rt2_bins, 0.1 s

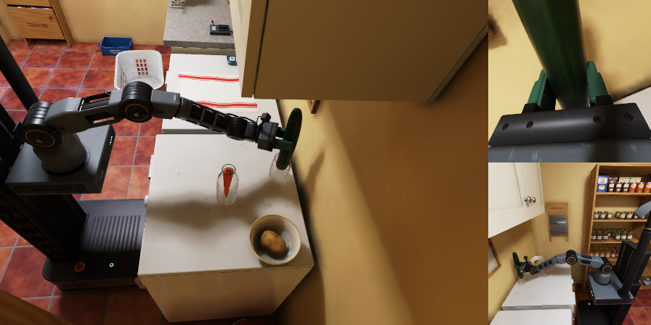R 853 -45 216, 94 -33 4, -33 -94 0, 42. Camera 566 -699 941, 13 61 -79, 99 -9 9

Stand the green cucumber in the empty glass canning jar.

0 128 128 120 128 128 128 168
